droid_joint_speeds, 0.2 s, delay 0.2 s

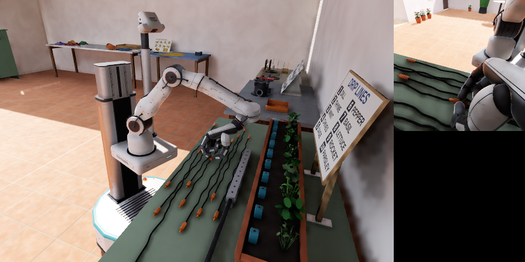R joints -26 31 84 -73 134 145, 539 76 826, 20 -47 -86, -92 -40 0, 0, tips 24 59 154, 25 85 156, 9 64 90, -15 60 81, -31 59 73. Torso joints 306. Base. Camera 1108 -687 1420, -60 68 -43, 74 67 3

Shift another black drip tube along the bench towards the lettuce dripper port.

[0.24, 0.03, -0.03, -0.05, -0.12, -0.09, 1.00, 0.000, 0.000, 0.000, 0.000, 0.000, 0.000, 0.000, 0.000, 0.000, 0.000, 0.000, 0.000, 0.000, 0.000, 0.000, 0.000, 0.000, 0.000, 0.00]
